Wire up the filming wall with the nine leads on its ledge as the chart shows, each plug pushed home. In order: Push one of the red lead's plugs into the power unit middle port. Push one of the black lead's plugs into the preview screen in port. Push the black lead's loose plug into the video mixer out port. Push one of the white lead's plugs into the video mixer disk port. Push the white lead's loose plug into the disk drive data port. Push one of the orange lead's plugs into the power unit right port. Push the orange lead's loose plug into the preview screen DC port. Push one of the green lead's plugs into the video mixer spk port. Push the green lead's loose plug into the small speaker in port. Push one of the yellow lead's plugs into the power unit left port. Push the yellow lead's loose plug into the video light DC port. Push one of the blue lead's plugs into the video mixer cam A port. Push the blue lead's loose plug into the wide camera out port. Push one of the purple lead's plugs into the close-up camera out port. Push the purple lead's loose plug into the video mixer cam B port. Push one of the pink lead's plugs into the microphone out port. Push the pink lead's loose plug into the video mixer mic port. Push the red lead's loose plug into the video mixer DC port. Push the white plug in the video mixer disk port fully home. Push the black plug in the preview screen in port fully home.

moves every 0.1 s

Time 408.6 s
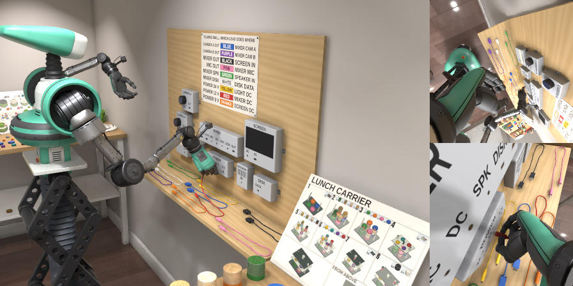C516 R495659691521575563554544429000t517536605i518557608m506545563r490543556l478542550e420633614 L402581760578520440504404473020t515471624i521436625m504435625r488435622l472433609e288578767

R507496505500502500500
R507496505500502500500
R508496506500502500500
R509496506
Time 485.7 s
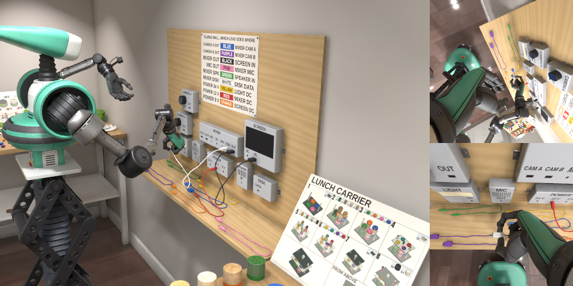C516 R446644717455582536589540519001t516534606i527555608m507545562r490543555l478542551e427623615 L400581749578520440504404473020t515471624i521436625m504435625r488435622l472433609e285578756

R494480496501508509500t504512494i494490493e508492499
R494479497502508509500t505513492i495489492e504495500
R494480497502508509500t505512493
R494480497502508509500i498488493
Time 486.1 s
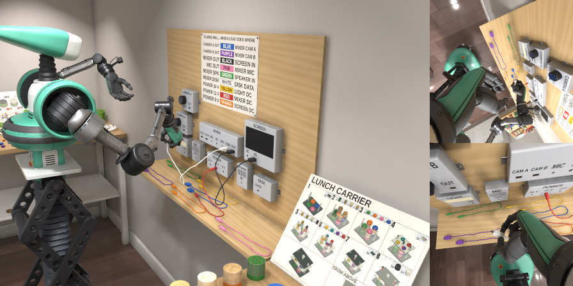C516 R443635716450575544585551509002t518534607i518557609m507545562r490543555l478542551e429620615 L400581749578520440504404473020t515471624i521436625m504435625r488435622l472433609e285578756

R494480497502508509500i502489493e502498502
R494479497502508509500e506495498
R495479496503508508500e507494497
R495479496503508508500
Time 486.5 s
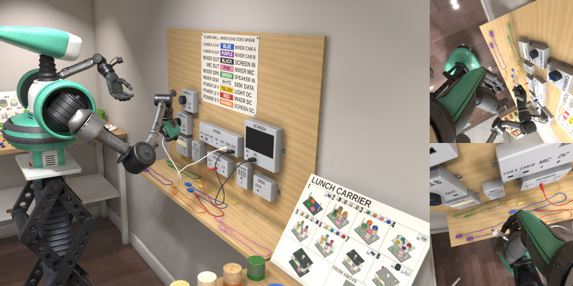C516 R441628715447568551580560502002t519534606i518557608m507545562r490543555l478542551e431619615 L399582749578520440504404473020t515471624i521436625m504435625r488435622l472433609e285578756

R495481496503508508500
R495485498502506506500
R497492499501503503500
hold
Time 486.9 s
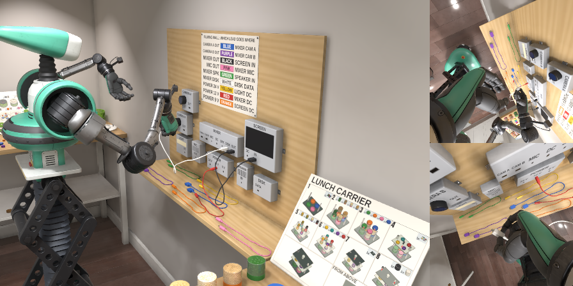C516 R439620714447561559573568496002t519534606i518557608m507545562r490543555l478542551e430619615 L399581749578520440504404473020t515471624i521436625m504435625r488435622l472433609e285578756

R500500500t501512494
hold
B500499500
B500494500
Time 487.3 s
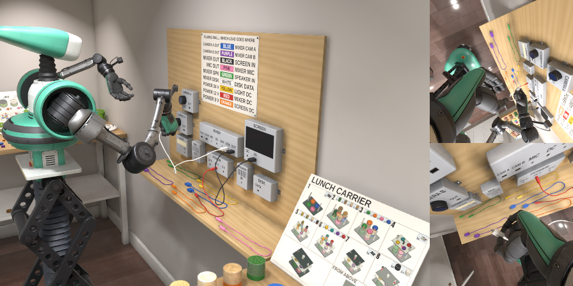C516 R439620714447561559573568496002t519534606i518557608m507545562r490543555l478542551e430619615 L400582749578520440504404473020t515471624i521436625m504435625r488435622l472433609e285578756

B501485500
B503474500
B504465501
B504456501
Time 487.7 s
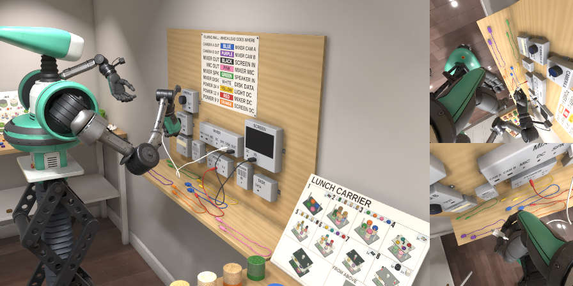C516 R444620707447561559573568496002t519534606i518557608m507545562r490543555l478542551e436619608 L405582742578520440504404474020t515471624i521436625m504435625r488435622l472433609e291578748

B505449501
B506443501
B506439501
B506436501
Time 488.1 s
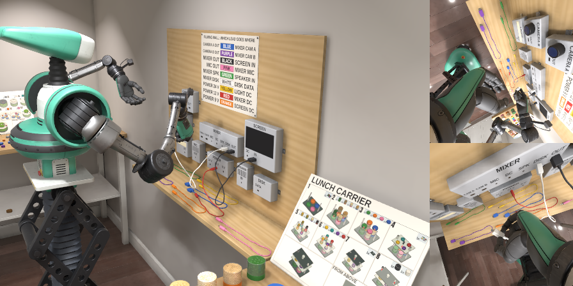C516 R458620687447561559573568496002t519534606i518557608m507545562r490543555l478542551e450619589 L419582723578520441504404473020t515471624i521436625m504435625r488435622l472433609e305578729

B506435501
B506436501
B506439501
B505444501
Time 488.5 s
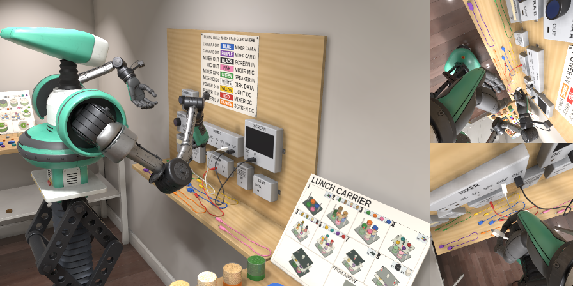C516 R475620665446561559573568497002t519534606i518557608m507545562r490543555l478542551e467619568 L435581701578520441505404473020t515471624i521436625m504435625r488435622l472433609e320578707

Rt500512494i502488493 B505451500
B504459500
B503467501
B502477501
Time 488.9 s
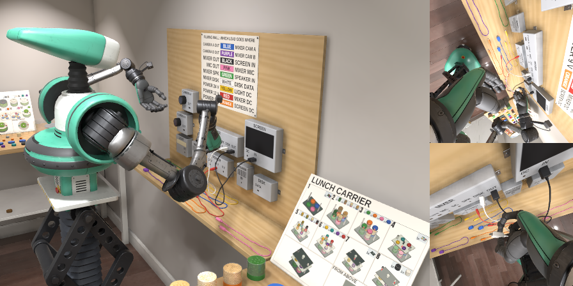C516 R486620651446560559573568497001t517534607i526555608m507545562r490543555l478542551e477619553 L446581686578520441505404473020t515471624i521436625m504435625r488435622l472433609e331578692

B502487500
hold
Rt504512493
hold
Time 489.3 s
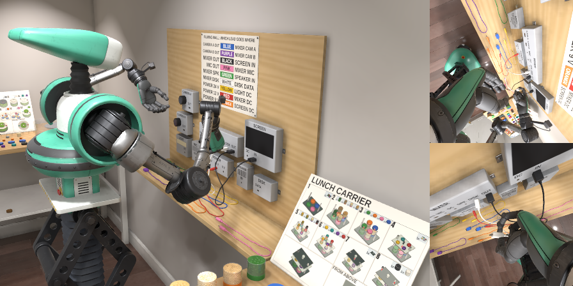C516 R487620649446561558573568497000t516535607i526555608m507545562r490543555l478542551e480619551 L448582684578520441505404473020t515471624i521436625m504435625r488435622l472433609e333578690

Rt505512493i495489492
hold
hold
Ri501489493
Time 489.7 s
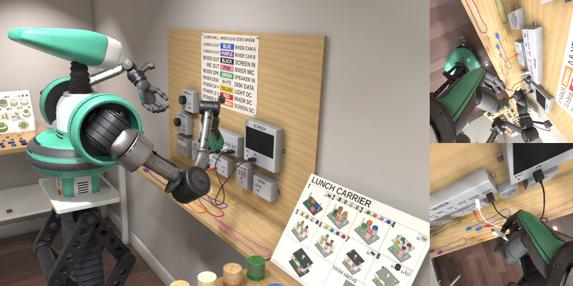C516 R487620649446561558573568497002t519534607i518556608m507545562r490543555l478542551e480619551 L448581684578520441505404473020t515471624i521436625m504435625r488435622l472433609e333578690

hold
hold
hold
hold
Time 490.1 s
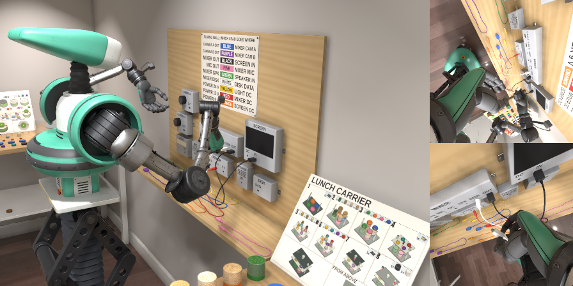C516 R487620649446561558573568497002t520534606i518556608m507545562r490543555l478542551e479619551 L447582684578520441505404473020t515471624i521436625m504435625r488435622l472433609e333578690

hold
R495497492504503503500
R491496485508506506500
R498497477511508508500
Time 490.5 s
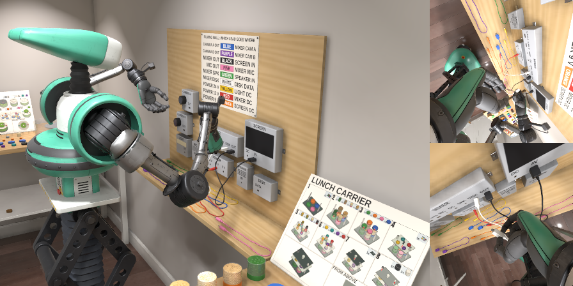C516 R486619647446557562571570497002t519534606i519556608m507545562r490543555l478542551e478622547 L448582684578520441505404473020t515471624i521436625m504435625r488435622l472433609e333578690

R509498472512509510500t501513493i502488493
R521500468512510511500t502516491i503486491
R529502468512510511500t502515492
R531505470511511511500t502511494i498488493
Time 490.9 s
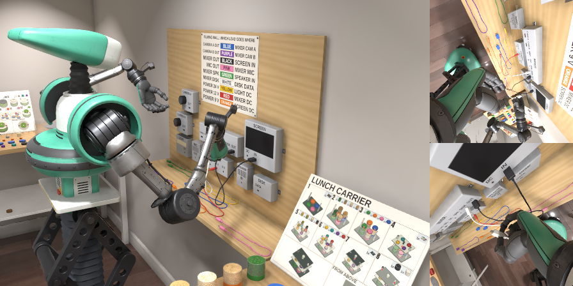C516 R492618636449538578560580500001t518535606i521556609m507545562r490543555l478542551e472630533 L447581684578520441505404473020t515471624i521436625m504435625r488435622l472433609e333578690

R530508472510512511500i501489493
R527514475509512511500
R524519479508513511500t502512494i499488493
R521525483507513512500
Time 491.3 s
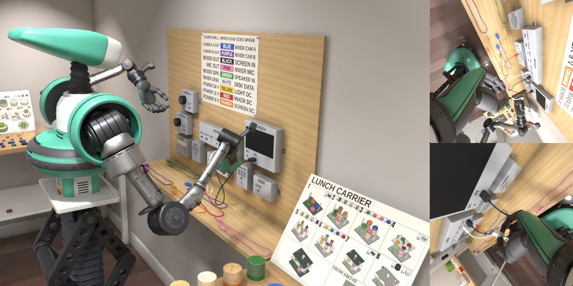C516 R506623625461516591544590503002t519534606i521556609m507545562r490543555l478542551e464635524 L448581684578520441505404473020t515471624i521436625m504435625r488435622l472433609e333578690

R518530487507514512500
R514537492506514511500
R512542496505514511500t502513493i498487491
R512544499504514511500
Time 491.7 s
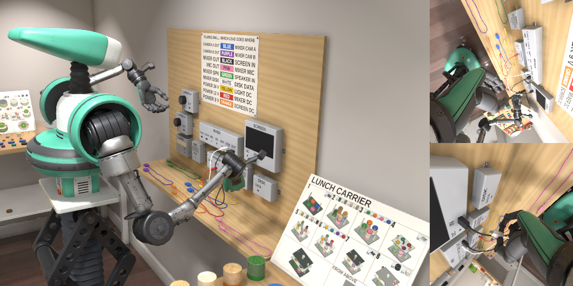C516 R512635621476504597531595504001t519534606i523556609m507545562r490543555l478542551e454640522 L448581684578520441505404473020t515471624i521436625m504435625r488435622l472433609e333578690

R514543501503514511500t503515491i500485490
R518537506502511508500t503518489i502484488
R523528510501507505500t503520487i504482487
R525518513500504502500t503522486i505480486
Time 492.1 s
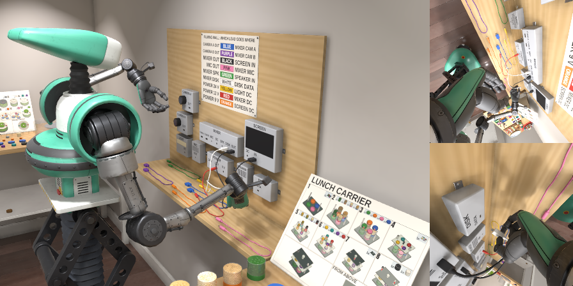C516 R521653624494497600517598504002t520534607i518556609m507545562r490543555l478542551e450642527 L447581684578520441505404473020t515471624i521436625m504435625r488435622l472433609e333578690

R523511513t502524484i505479484
R514505508
Rt502524483
Rt502523485i505480485
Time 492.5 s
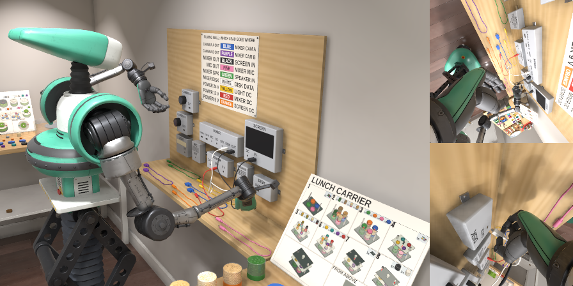C516 R528656627495498600517599503002t520534607i518556609m507545562r490543555l478542551e455640531 L448582684578520441505404473020t515471624i521436625m504435625r488435622l472433609e333578690

Rt502519488i504483488m500500499l501500499
Rt501514492i503487492r500501499
Rt500512493i502489493
hold
